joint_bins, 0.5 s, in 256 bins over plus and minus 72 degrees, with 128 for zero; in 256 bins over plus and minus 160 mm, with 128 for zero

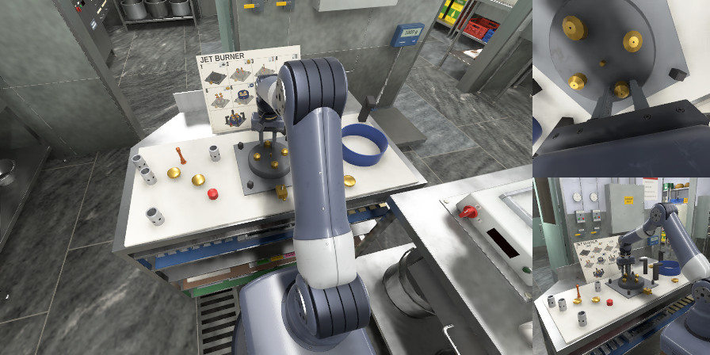R joints 2 47 65 0 67 -165, 607 -18 72, 0 1 -100, 30 95 1, 33. Torso joints 479. Base. Head -14 52. Camera 14 135 647, 60 -15 -79, -24 -97 0

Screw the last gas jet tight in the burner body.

128 128 128 128 128 127 0 128 128 128 128 128 128
